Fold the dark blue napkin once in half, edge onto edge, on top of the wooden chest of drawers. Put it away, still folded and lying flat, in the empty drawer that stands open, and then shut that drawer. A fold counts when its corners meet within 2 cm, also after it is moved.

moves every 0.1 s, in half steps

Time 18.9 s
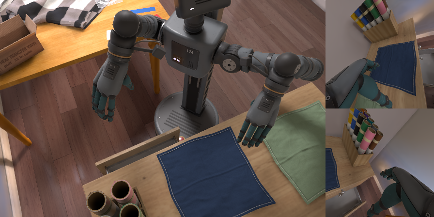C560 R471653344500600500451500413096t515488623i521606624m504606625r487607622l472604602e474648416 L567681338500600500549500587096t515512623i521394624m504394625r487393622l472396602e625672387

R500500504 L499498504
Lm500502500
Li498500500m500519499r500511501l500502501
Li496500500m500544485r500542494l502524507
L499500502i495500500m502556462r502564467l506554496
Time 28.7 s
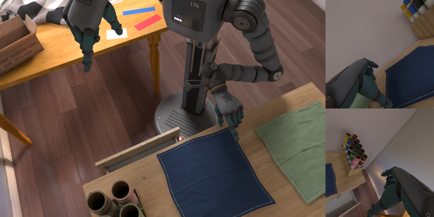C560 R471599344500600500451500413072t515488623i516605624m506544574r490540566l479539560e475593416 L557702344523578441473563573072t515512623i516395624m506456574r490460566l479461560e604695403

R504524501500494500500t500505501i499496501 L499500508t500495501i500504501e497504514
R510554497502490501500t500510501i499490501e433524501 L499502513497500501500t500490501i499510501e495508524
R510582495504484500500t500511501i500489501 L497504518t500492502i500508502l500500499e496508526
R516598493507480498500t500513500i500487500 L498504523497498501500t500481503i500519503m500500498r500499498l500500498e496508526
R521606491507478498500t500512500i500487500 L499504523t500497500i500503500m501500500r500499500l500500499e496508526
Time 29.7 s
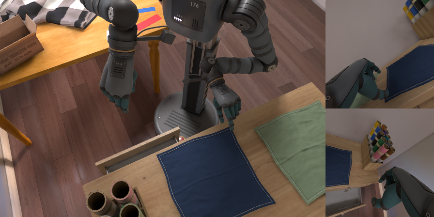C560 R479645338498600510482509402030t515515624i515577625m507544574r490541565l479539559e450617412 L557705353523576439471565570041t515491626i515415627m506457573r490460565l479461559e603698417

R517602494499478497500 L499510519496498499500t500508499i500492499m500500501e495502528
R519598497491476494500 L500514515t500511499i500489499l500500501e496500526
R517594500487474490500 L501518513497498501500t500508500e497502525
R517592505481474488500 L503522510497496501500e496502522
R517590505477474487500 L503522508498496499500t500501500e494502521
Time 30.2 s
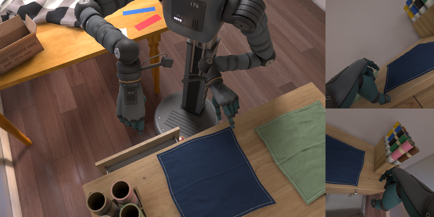C560 R485672337502600501506501400037t515511624i515583625m506544574r490540566l478539560e442635414 L557709356524575438469567568054t515501625i515406625m506457574r490460566l478461560e602698425

R516588504477474487500 L504522506e493502519
R516586502475476486500 L502522505498498499500e495502513
R516584502473480487500 L502520505498496499500e496502505
R516580502470480488500 L502518505
R517578500470480488500 L503516503500498500500
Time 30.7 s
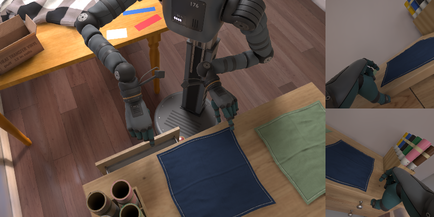C560 R490696336516596479526475407038t515511624i515583625m506544574r490540566l478539560e436655423 L558715357526574438468568566055t515501625i515406625m506457574r490460566l478461560e601698428

R517572496469484490500 L503516503502498501500
R517570494467486491500 L504518501
R520566493465486491500 L504516501504500500500
R523562492467488491500 L506516502507502498500
R518548492472492493500 L504514501
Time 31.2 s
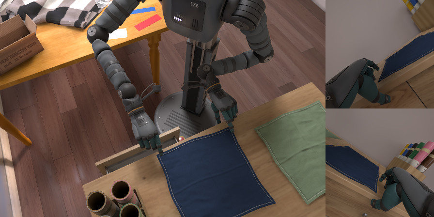C560 R495715333529584454535446423038t515511624i515583625m506544574r490540566l478539560e440673429 L559720357527576440468565569055t515501625i515406625m506457574r490460566l478461560e601698428

R513532494480494496500 L501508503503500499500
R507516498490498498500 L501504503502500501500
R502504501496500499500
R501498503
hold
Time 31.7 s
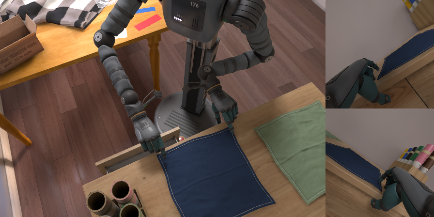C560 R497719332531579447536439430038t515511624i515583625m506544574r490540566l478539560e444678430 L559721357526577441468564570055t515501625i515406625m506457574r490460566l478461560e602698428

Rt500498500i500502500
R500502500t500497500i500503500 L500502500500498500500
R501508498 L499506497503496499500
R501514496497500501500 L498510495503494499500
R502516494496502500500 L498512495503494499500
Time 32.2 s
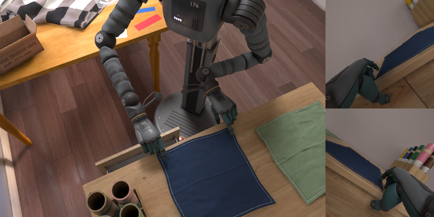C560 R497722330531578446536438430042t515508624i515586625m506544574r490540566l478539560e445679429 L559723356529577444466563570055t515501625i515406625m506457574r490460566l478461560e600699428

R503514497496502500500 L500510496503494499500
R503510499 L501508498503494499500
L500504500
hold
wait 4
R500498504
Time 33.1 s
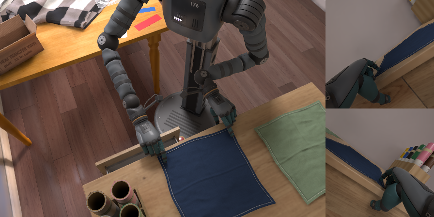C560 R498724330531578445535437431042t515508624i515586625m506544574r490540566l478539560e447681429 L559725356531578446464562569055t515501625i515406625m506457574r490460566l478461560e597700428

hold
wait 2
L499500502
R499502502 L499502502
L499504502
R501502503 L499504502
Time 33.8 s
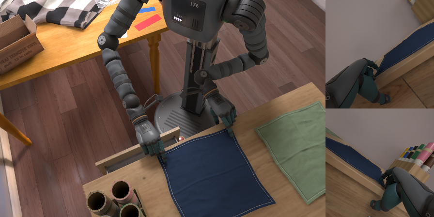C560 R498724330531578445535437431042t515508624i515586625m506544574r490540566l478539560e447681429 L559725356531578446464562569055t515501625i515406625m506457574r490460566l478461560e597700428

L501504503
R501502503 L501506503
hold
hold
hold
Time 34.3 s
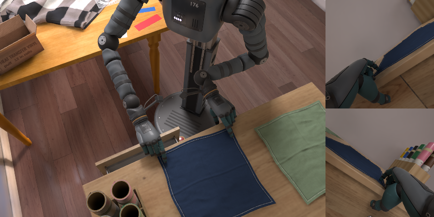C560 R498724330531578445535437431042t515508624i515586625m506544574r490540566l478539560e447681429 L559726356531578446464563569055t515501625i515406625m506456574r490460566l478461560e597700428

L501502503506500502500
R499502502502500501500 L500498504514500508500
R499502502504500501500 L499498504517500511500
R501502503505500504500 L499500502514500508500
L501504503509500506500i500503501
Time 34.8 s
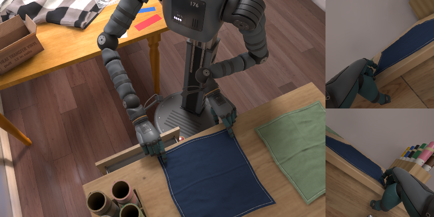C560 R498725330529579447536439429042t515508624i515587625m506544574r490540566l478539560e447680428 L558725356526585454461553575056t515501625i515402624m506457574r490460566l478461560e597700428

R501504503502500501500 L502506501
R495506502500500500500i500498501 L497506503502502501500i500506502
R487506501498502499500 L487506506i500507502
R473506502496504499500i499496501 L473506509502504501500i501509502
R462508504494504498500i499494500 L461506512502508501500i502511502
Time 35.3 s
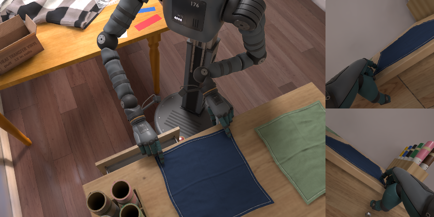C560 R494725330530578444535437431044t515508624i515590626m506544574r490540566l478539560e446680429 L555726357525585453462553576058t515501625i514400624m506457574r490460566l478461560e595701428

R455508506494504500500i499493500 L455506517501510498500i502512502
R455506506494506500500 L454508518501510498500i502513502
R456508508493506497500i500493500 L455508521502508501500i502513502
R460508510491506496500i501492500 L456506524502508501500i502513502
R465508512493506497500 L463506524502508501500i502514502
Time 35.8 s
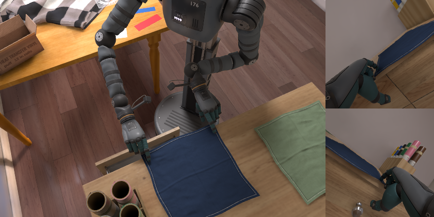C560 R483726331529572437530430435043t515508624i515587625m506544574r490540566l478539560e444681433 L543725362522584450469555578056t515501625i515402625m506457574r490460566l478461560e588703430

R472508511496504499500 L471508519502506501500i502514502
R482508508498502499500i500492500 L482508512502504501500i502514501
R491506505500502500500 L493508508i501515501
R497506503 Li501515501
Ri500492500 L499508504504502500500
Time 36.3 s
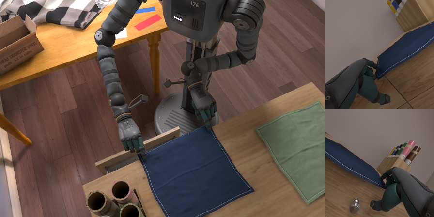C560 R480726332529570435528428436042t515508624i515587625m506544574r490540566l478539560e443682435 L539725363521583449470556578055t515501625i515405625m506457574r490460566l478461560e585704431

hold
hold
R498498499498502499500t500505500i500497500 L502500501496502499500t500495500i500506501
R499490497496502499500t500510500i500499500 L504494495491502496500t500490500i500503501
R502490494494502498500t500509500i501491500m500500499r500500499l501500499 L506496491487500495500t500489500
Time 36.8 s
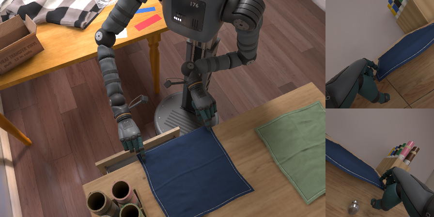C560 R480725332529569433527427437037t515512624i515584625m506544574r490540566l478539560e443682436 L540725363522581445472559576049t515496625i515409626m506457574r490460566l478461560e586704430

R505492493493502497500t500508500i501489500m500500497r500500498l501500498 L506500491484500496500t500489500i500498500
R507496494493500497500t500499500i500498500m500500501r500500501l501500500 L506502491484500496500t500499500i500503500
R507496494493500497500t500501500i500498500m500500501r500500501l500500501 L506502490485500494500t501488499i501517500m500500498r500500498l501500498
R505500493493502497500t501512498i501487498m500499500r499500500l500499500 L506502490483500493500t500498500i500503500m499500500r501500500l501500500
R503502493493502497500t500501500i500498500m500500501r500500501l500500501 L506502490483500495500t500498500i500504500m500500501r500500501
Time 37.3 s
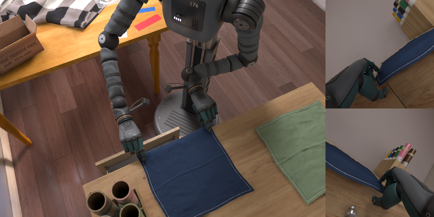C560 R481724329530563429524423442025t515519624i516575625m506544574r490540566l479539559e446684434 L541725359526570434476571566031t516483624i516418626m506457573r490460565l479461559e587704428

R504502491493500497500 L506502490484500496500t499501500i499504499m500500501r500500501l500500501
R503504493492500499500i499505501m500500501r500500501 L507502488485500494500i500504499
R504502491i499503500 L508502490489500496500i500503500
R503500493496502499500i500501500 L507500492493500497500t501494499i501507499
R503498497 L504500495t502481497i502520497m500500497r500500497l500500498
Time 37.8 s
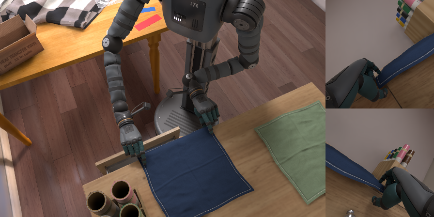C560 R482724326531558425522419446028t515518624i515577625m506543574r490540567l479539560e450686431 L543725355529561426479580557027t515481624i515423625m506457574r490460566l479461560e588704425

Ri500499500 L503500499498500499500t500499500i500502500m500499500r500500499l500500499
Lt499506501m500500501r500500501l501500500
Li499496501r500500502l500500501
Lr500500501
hold
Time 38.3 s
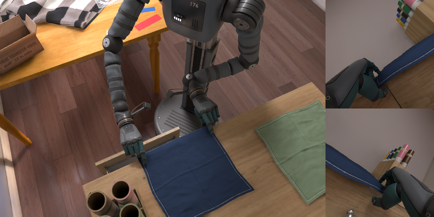C560 R481725326531558425522419446027t515518624i515577625m506543574r490540567l479539560e450686431 L543725355529560426479580556030t514484625i515422626m506457575r490460566l478461559e588704425

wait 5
Li500501499
Li500502499
R501496503t500505500i500496500 L499498504t500494500i500506500
R500492506498498499500i500495500 L496492509497498501500i500505500
R499488508t500505500i500495500 L496488511
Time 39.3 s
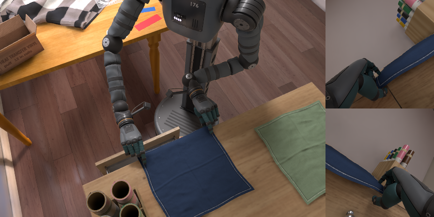C560 R481724326531558425522418447023t515521625i515574625m506543574r490540567l479539560e450686431 L543724356529560425478580556025t514480625i515425625m506457575r490460566l478461560e587704426

R498488510t500504500i500495500 L496490509498498499500t500495500i500505500
R499492508t500504500i500495500 L497492507t500496500i500505500
R500496506t500504500i500495500 L498494506t500495500
R500496504t500505500i500495500 L500494504t500495500i500505500
R500494504t500505500i500495500 L500494504t500495500i500505500
